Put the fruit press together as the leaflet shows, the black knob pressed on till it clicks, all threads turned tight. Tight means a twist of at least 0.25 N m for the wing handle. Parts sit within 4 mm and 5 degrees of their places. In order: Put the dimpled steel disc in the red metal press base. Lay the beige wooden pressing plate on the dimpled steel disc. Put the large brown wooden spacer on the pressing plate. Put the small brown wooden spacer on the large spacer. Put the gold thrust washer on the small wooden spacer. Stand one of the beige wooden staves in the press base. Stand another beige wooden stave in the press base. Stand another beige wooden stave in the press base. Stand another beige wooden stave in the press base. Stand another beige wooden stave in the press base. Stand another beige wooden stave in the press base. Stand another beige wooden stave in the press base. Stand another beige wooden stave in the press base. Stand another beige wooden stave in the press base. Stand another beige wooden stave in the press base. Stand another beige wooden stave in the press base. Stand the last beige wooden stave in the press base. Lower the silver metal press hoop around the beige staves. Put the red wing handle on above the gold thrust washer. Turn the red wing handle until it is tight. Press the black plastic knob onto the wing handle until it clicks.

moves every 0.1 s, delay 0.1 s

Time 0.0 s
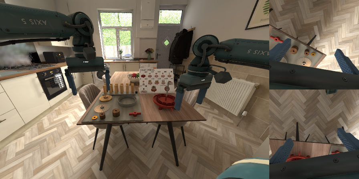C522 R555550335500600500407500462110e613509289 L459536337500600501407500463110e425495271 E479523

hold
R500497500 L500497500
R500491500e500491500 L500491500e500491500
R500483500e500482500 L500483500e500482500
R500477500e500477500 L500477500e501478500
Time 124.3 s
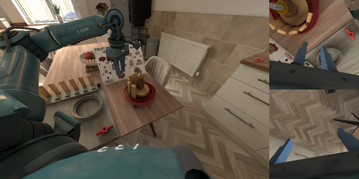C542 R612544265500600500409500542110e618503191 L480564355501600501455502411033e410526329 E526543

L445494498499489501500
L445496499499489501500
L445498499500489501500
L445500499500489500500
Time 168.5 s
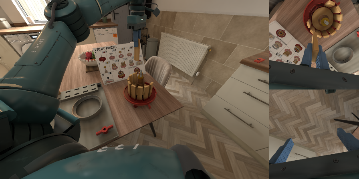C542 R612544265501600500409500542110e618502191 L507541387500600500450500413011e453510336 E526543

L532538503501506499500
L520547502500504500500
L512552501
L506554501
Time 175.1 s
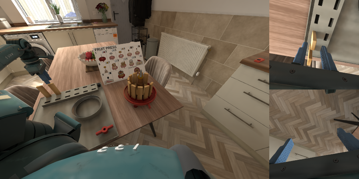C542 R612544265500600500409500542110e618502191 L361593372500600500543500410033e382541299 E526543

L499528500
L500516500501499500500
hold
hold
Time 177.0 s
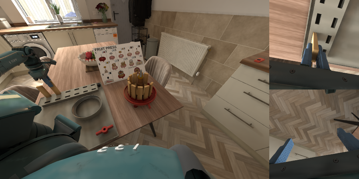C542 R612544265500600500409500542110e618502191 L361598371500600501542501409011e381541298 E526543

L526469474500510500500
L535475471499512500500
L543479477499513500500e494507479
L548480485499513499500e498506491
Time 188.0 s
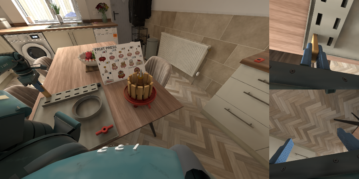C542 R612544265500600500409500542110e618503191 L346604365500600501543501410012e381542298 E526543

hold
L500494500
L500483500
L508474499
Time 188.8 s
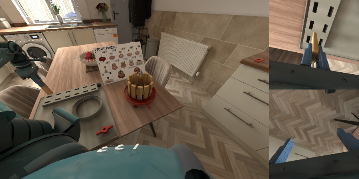C542 R612544265500600500409500542110e618503191 L358591364499600502546502411011e378545292 E526543

L555496492499491499500
L556497492499492499500
L556498492499492499500
L556498492499492499500e501503502
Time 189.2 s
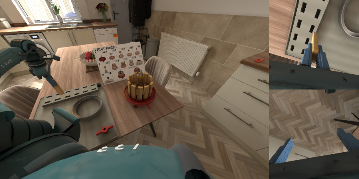C542 R612544265500600500409500542110e618503191 L382588360499600502558502418011e377548286 E526543

L556498492499492499500
L557498492500492499500
L556498492500492499500
L556498492499492499500
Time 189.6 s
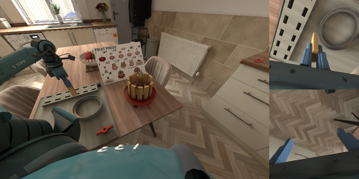C542 R612544265500600500409500542110e618503191 L406587357499600502567502426011e377548287 E526543

L557498492499492499500
L556498492500492499500
L556497492500492499500
L555497492499492499500
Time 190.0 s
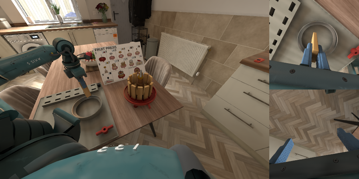C542 R612544265500600500409500542110e618503191 L430586353500600502576501435011e380543295 E526543

L555498493499492499500
L555498493500493499500
L556497492500493499500e526480533
L555497492500492500500
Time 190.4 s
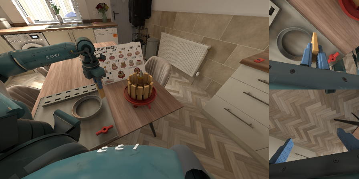C542 R612544265500600500409500542110e618503191 L455585350501600501583500444011e388536309 E526543

L554496493500492500500
L555497493500492499500
L555497493500492499500
L555497493500492499500e546483526
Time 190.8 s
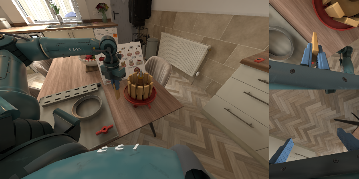C542 R612544265500600500409500542110e618502191 L479583347500600501589500454011e403527324 E526543

L555497493500492499500e549485523
L554497494500492500500e550486519
L555497496500492500500
L555497500500491499500
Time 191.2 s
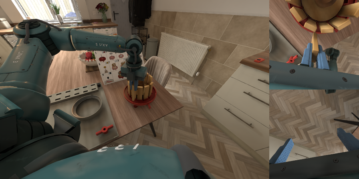C542 R612544265501600500409500542110e618502191 L503582344500600500594500465011e425521335 E526543

L554497505500491499500
L551498514500491499500
L548499525500491500500
L541499535501492500500
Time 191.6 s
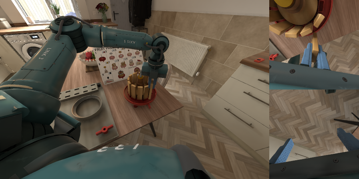C542 R612544265501600500409500542110e618503191 L526581347500600500598499479011e448519339 E526543

L532501544501492499500
L515507545501492499500
L494515540501494500500
L481517528501497500500
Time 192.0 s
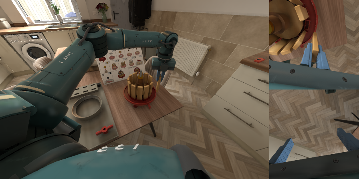C542 R612544265500600500409500542110e618503191 L537583365501600500600499491011e465523339 E526543

L478513515
L484508504
L492504501
hold
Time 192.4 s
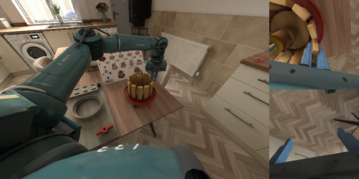C542 R612544265500600500409500542110e618503191 L530588370501600500600499492011e461526340 E526543

hold
hold
L501503500499500500500
L501507500
L500510500
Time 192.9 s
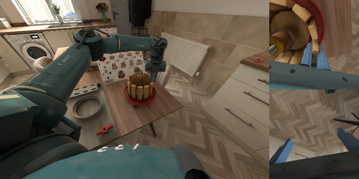C542 R612544265500600500409500542110e618503191 L530590370501600500600499492011e460527340 E526543

L500511500
L500511500
L500509500
L500505500
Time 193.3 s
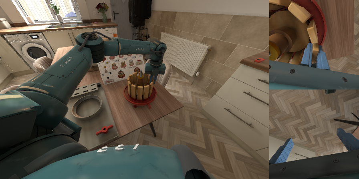C542 R612544265500600500409500542110e618503191 L530594370501600499600499492011e461529340 E526543

L500502500
hold
hold
L500500500500500500519
hold
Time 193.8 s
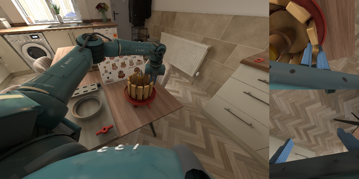C542 R612544265500600500409500542110e618503191 L530595370501600500600499492011e461530341 E526543

hold
hold
L500498500
L500488500
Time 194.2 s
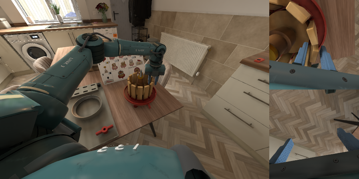C542 R612544265500600500409500542110e618503191 L530595370501600500600499492030e461530341 E526543

L500476500
L500463501e499480496
L499453501
L500450500
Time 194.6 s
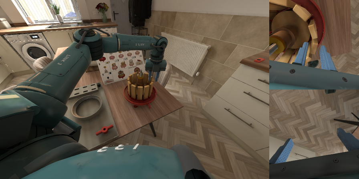C542 R612544265500600500409500542110e618503191 L530585370501600500600499492030e460525340 E526543

L500453500
L500463500
L500476500
L500489500
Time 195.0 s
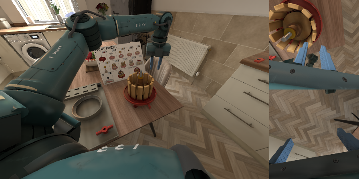C542 R612544265500600500409500542110e618503191 L529566371501600500600499492030e461516337 E526543

L500497500
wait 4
L500501500
hold
hold
hold
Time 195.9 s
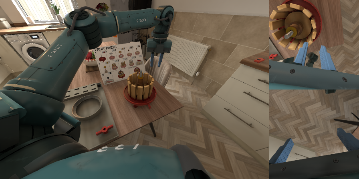C542 R612544265500600500409500542110e618503191 L530563370501600500600499492030e462515337 E526543

hold
R501500499
R503501498501502501500
R505501496501503501500e500504494
R506502494501504501500e499505492 L501500500
R507503493502505502500e500508490
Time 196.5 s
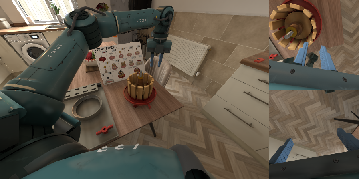C542 R614544264499600501411499545110e618504190 L530563370501600500600499492030e462515337 E526543

R509504492502505502500e501511489
R510505492503505503500e501513487
R509507492503506504500e502516488
R509508492503507504500e503519489
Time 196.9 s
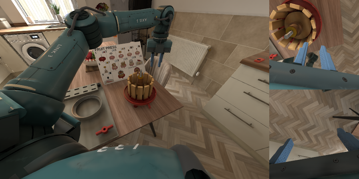C542 R618546260495600506415493552110e618509185 L530563370501600500600499492030e462515337 E526543

R509510492503506504500e504522491
R507512494503505505500e504522492
R506514497502505506500e505523494
R504515499502504506500e505524496
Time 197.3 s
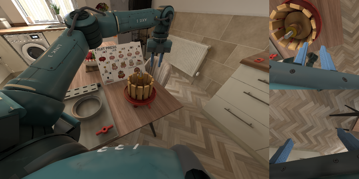C542 R622551257489599511421484559110e620518180 L530563370501600500600499492030e462515337 E526543

R502516502502503506500e506525500
R499515506502502506500e507525503
R497515509502500505500e509526509
R495515512501499505500e510525513
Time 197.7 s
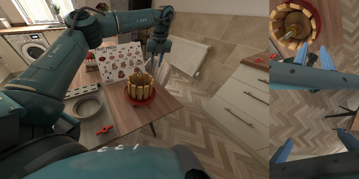C542 R622558259480597515425475562110e623529180 L530563370501600500600499492030e462515337 E526543

R493514515501498504500e510521516
R491512517500497503500e509519519
R489509519500496502500e509515522 Le500500500
R489507520499495500500e509510524
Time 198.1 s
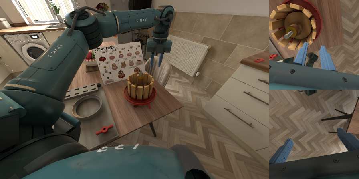C542 R619564265473595515425470559110e627539187 L530563370501600500600499492030e462515337 E526543

R488505521499494498500e508506526 Le499499500
R488504520498494498500e507501526 Le500499499
R488501519498494497500e507498526
R489499518498494495500e505495525 L500499500e500499499
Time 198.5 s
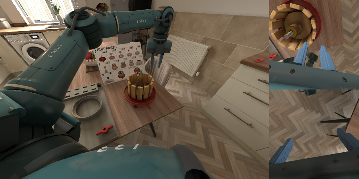C542 R614566274474596510419473553110e630542198 L530563370501600500600499492030e462515337 E526543

R491498516498495494500e504492523 Le500501500
R492497515498496493500e502490521
R493496513498496493500e501488520
R494496511498496493500e500485518
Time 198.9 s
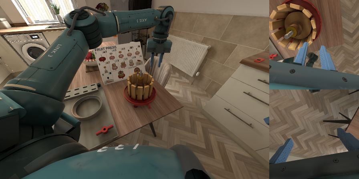C542 R610565281483598505414482547110e632539209 L530563370501600500600499492030e462515337 E526543

R497495509498497493500e500487514
R498495508498498493500e499486514
R498496506498499494500e499489511
R499496505499499495500e499491507
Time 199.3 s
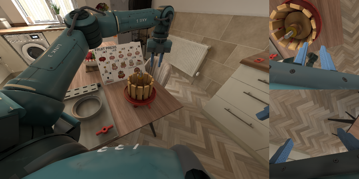C542 R608563285493600501410493544110e632532216 L530563370501600500600499492030e462515337 E526543

R500496504499499495500e499491506
R500497503499499496500e499492505
hold
R500499501
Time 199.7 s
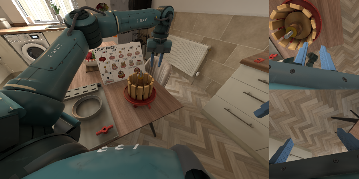C542 R608562287500600500410500543110e631529219 L530563370501600500600499492030e462515337 E526543

hold
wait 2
B500500502
B500499510
B501498521
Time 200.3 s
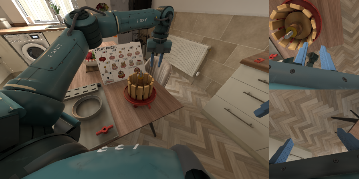C542 R608561287499600500410500543110e631528219 L530563370501600500600499492030e462515337 E526543

R500500500500500499500 B502497533
B502497544
B502497554
B503496562
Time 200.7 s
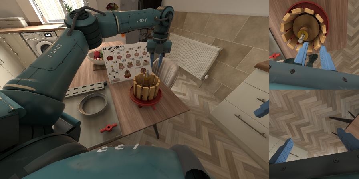C542 R608561287500600500410500543110e631528219 L530563370500600500600500492030e462515337 E526543

B503495568
B503495573
B503495575
B504495576
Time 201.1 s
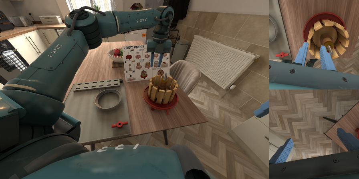C542 R608561287500600500410500543110e631528219 L530563371501600500600499492030e462515337 E526543

B504495576
B503495573
B503495569
B503495561
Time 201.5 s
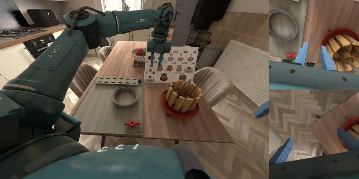C542 R608561287500600500410500543110e631528219 L530563370501600500600499492030e462515337 E526543

B503496554
B502497544
B501498534
B501499523
